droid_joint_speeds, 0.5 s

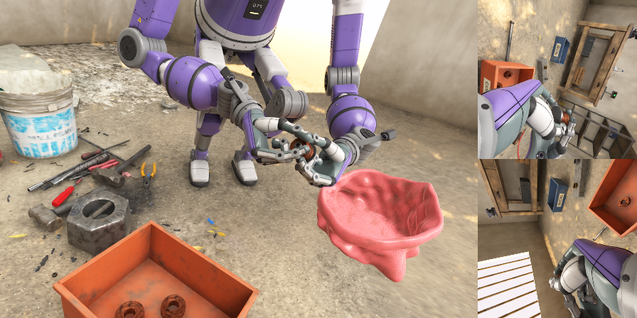R joints 36 23 -40 112 -70 -28 -143, 541 -26 461, 69 64 34, 67 -38 -64, 0, tips 17 36 123, 16 58 124, 6 45 62, -10 43 55. L joints 46 18 -22 88 117 -45 40, 530 -13 440, 4 -86 51, -67 35 65, 13, tips 15 -28 123, 17 -68 124, 6 -45 63, -10 -42 56. Torso joints 19. Camera 881 -257 652, -80 29 -52, 24 96 16

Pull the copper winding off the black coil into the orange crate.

[0.00, 0.00, 0.00, 0.00, 0.00, 0.00, 0.00, 1.00, -0.002, -0.002, 0.003, 0.000, 0.000, 0.001, 0.000, -0.002, 0.006, 0.000, -0.002, 0.008, 0.00, 0.00, 0.00, 0.00, 0.00, 0.00, 0.00, 1.00, 0.000, -0.002, 0.000, 0.000, 0.002, -0.001, 0.000, 0.000, 0.000, 0.000, -0.003, 0.000, 0.000]
